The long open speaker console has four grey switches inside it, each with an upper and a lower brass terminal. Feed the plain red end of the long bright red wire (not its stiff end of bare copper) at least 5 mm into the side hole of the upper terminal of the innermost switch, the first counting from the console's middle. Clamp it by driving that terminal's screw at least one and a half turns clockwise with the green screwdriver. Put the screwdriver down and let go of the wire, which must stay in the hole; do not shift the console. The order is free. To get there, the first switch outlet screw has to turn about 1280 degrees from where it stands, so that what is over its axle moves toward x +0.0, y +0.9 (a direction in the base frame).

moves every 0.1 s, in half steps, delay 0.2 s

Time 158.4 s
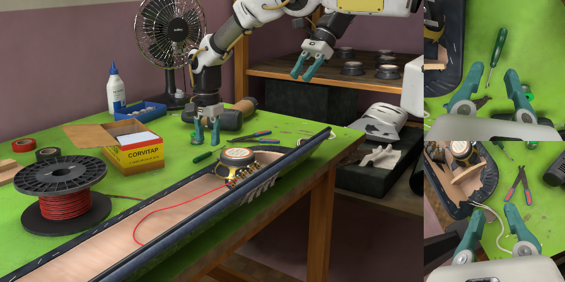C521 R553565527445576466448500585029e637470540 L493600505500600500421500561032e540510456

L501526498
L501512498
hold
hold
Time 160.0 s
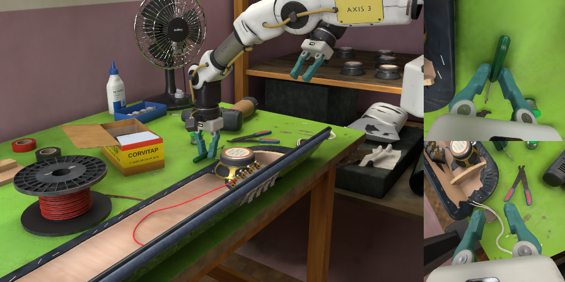C521 R553565528445576466448500585029e637470540 L493605505498600501421498562011e540512456

L513404490521522540500
L514410489524526548500
L517414492525530551500
L517418490525530551500
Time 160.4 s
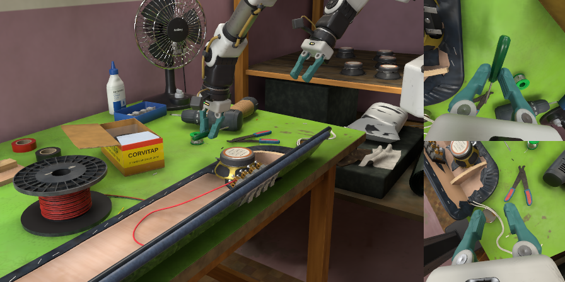C521 R553564527445576466447500585029e637470540 L495589504475596515434472570011e544485451

L520420494524528548500
L518416495526528549500e638458584
L521418498528528550500e621484572
L523426497528528554500
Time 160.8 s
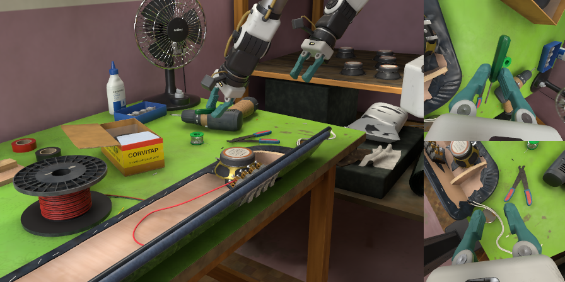C521 R553565527445576466447500585029e637470540 L499574503453580538462443572011e566470462

R497500492 L539450500527528556500
R492500488 L554474502528530559500
R484502477 L566492503528530559500
R476504465 L573498504528530559500
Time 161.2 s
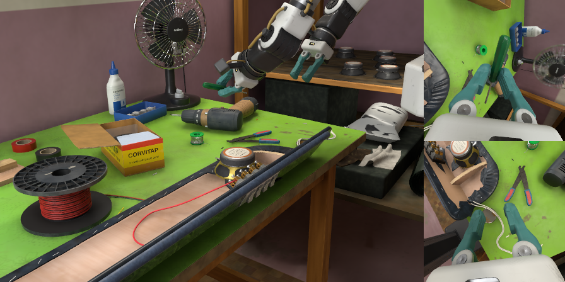C521 R552565527445576466447500585029e636470540 L506563503440551561498423563011e582472471

R468506453 L575500503527530556500
R463506451 L575502503527530556500e511598549
R463504451 L565504501523526547500e509590539
R465504451 L550504501519520537500e507574527
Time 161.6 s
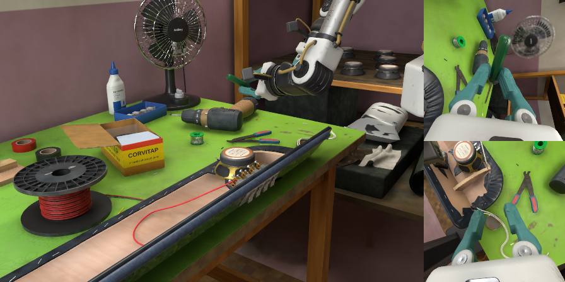C521 R547566519445576466447500585029e631471539 L520562504441517579537419545011e586485481

R474504460500498500500 L529504500511510520500
R482502472 L513504499505504509500
R491500485
hold
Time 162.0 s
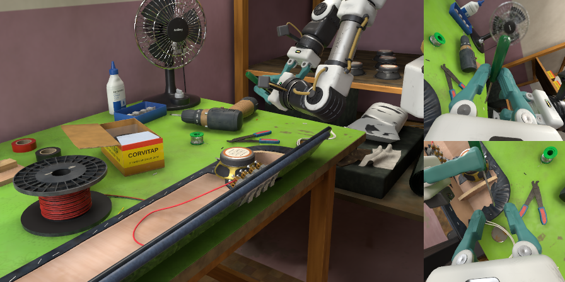C521 R541567512446577466447500585029e625472536 L526563504447500585554423534011e587495484

hold
hold
hold
hold
L501500498
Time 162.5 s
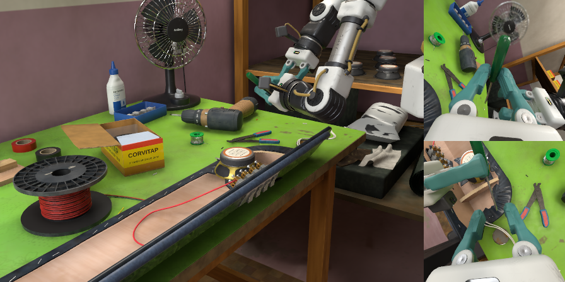C521 R541567511446577465447500585029e624472536 L526563504447500585554423534011e587495484

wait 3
R494506495
R489516491
R482526486
R479530484
R479528484
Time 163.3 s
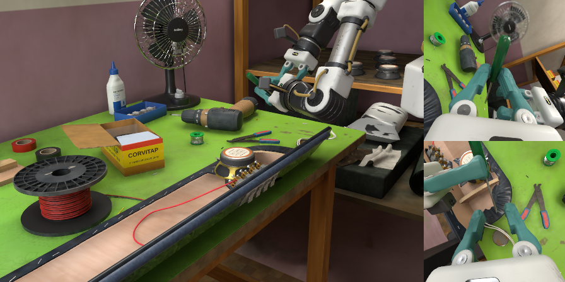C521 R539569511446576465447500585029e622475536 L526563504447500585554423534011e587495484

R484522486
R493512490
R499504497
hold
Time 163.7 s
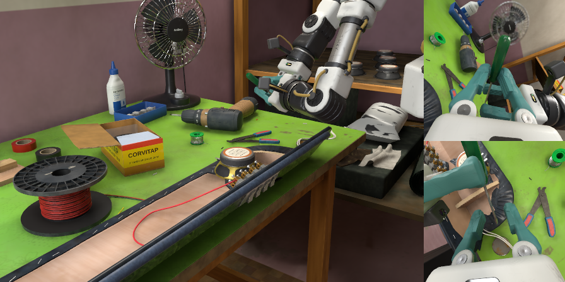C521 R535575508446577465447500585029e617479536 L526563504447500585554423534011e587495484

R501498498500500500471
R501498498
hold
hold
hold
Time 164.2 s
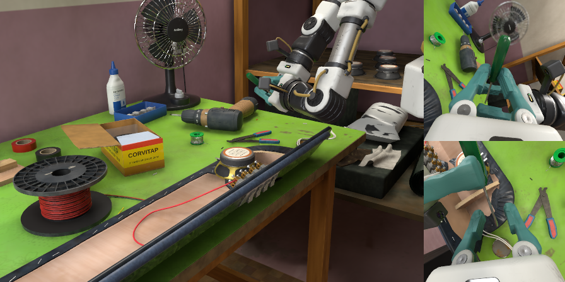C521 R535575508446577465447500585029e617479536 L526563504447500585554423534011e587495484

hold
hold
hold
hold
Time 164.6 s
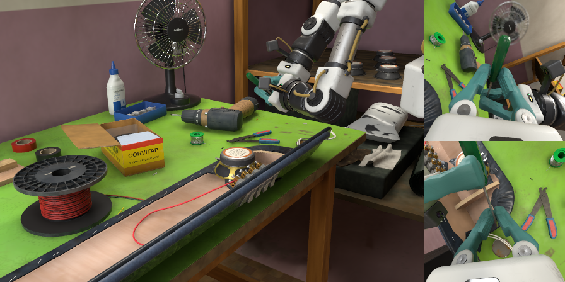C521 R535575508446577465447500585000e617479536 L526563504447500585554423534011e587495484

hold
L501498498500502500500
L501498498493514497500
L501496498484524491500
L501496498477532488500
L503498499476532485500
L503500497478532486500
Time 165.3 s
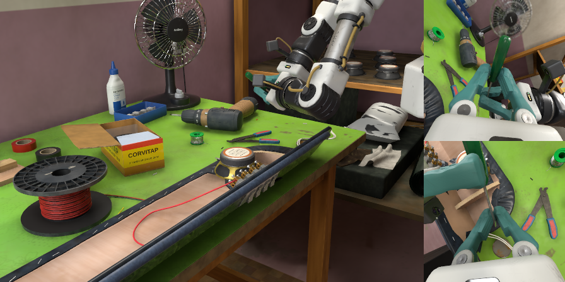C521 R535575508446576465447501584000e617479536 L526563504458509590555423533011e587494484

L503500497478532486500
L502500496475534487500
L501500498475534487500e497508503
L502500496475532487500
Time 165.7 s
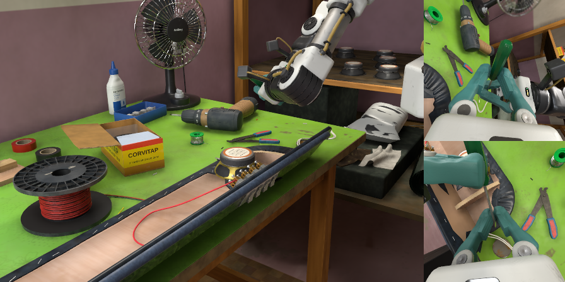C521 R535575508446576465447501585000e617479536 L526563504479526594555423533011e586494483

L503500497478532486500
L503498497478532486500
L503498499477532488500
L503500499477532488500
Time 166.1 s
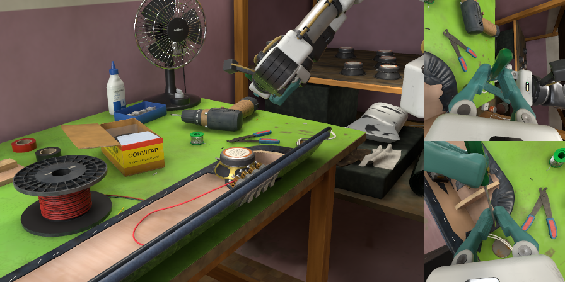C521 R535575508446577465447500585000e617479537 L527563504502541591555423533011e584496484

L503500499477532488500
L503500497476532485500e469496491
L503498497476532485500e466486487
L502496496478532486500e461486485
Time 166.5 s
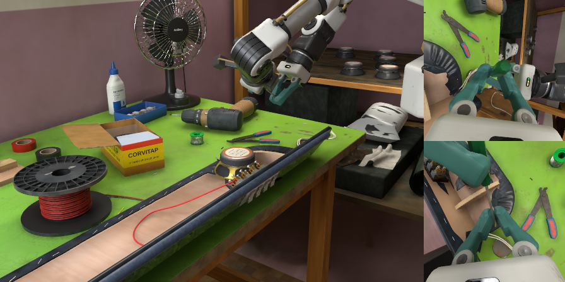C521 R535575508446577465447500585000e617479537 L527564504524553581555423533011e580497483

L502498496477532488500e463492485
L502500496477532488500e463494484
L503498497477532488500e463498484
L503498497476532485500e462502483
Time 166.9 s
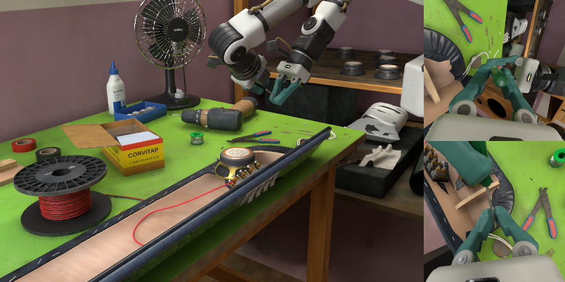C521 R535575508446577465447500585000e617479537 L527564504545561566555423533011e573495480

L503498497478530486500e462504483
L502498496478532486500e460510482
L502498496479530488500e463514484
L501498498484520491500
